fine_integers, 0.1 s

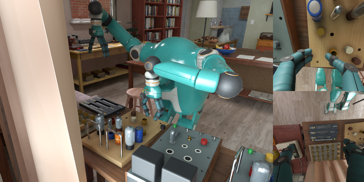R 363 -299 321, 0 0 -100, 0 100 0, 126, tips 0 -75 146, 12 74 147, -12 74 147. L 408 133 95, 0 4 -100, 1 -100 -4, 35, tips 0 27 146, 12 -25 147, -12 -25 147. Base. Camera 1058 603 520, -70 -61 -36, -66 75 1
36267,-29872,32117,-1,31389,-7,12610,0,-7488,14559,1151,7362,14674,-1152,7362,14674,40837,13281,9507,-31037,-173,31,3469,0,2665,14582,1151,-2532,14715,-1151,-2496,14690,0,0,0

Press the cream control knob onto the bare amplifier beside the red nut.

36266,-29886,32099,-1,31391,5,12610,0,-7487,14560,1151,7360,14675,-1151,7360,14675,40733,10452,9207,-30642,4952,-67,3442,0,2675,14578,1151,-2544,14710,-1152,-2484,14696,1,-2,0
